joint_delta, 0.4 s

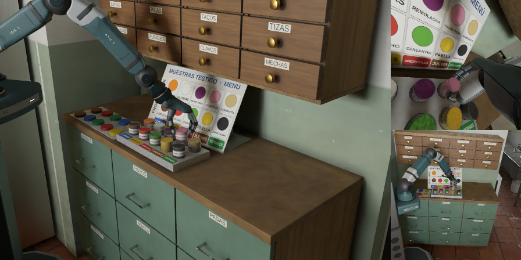R joints -22 48 93 2 1, 654 253 932, 0 1 -100, 93 36 0, 37, tips 15 21 124, 21 73 126, 3 73 125. Torso joints 707. Base. Camera 1117 -1047 1500, -28 88 -38, 95 30 0

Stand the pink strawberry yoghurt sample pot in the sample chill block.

R500523494482500486t501506499i500495499m500498499 B500500500
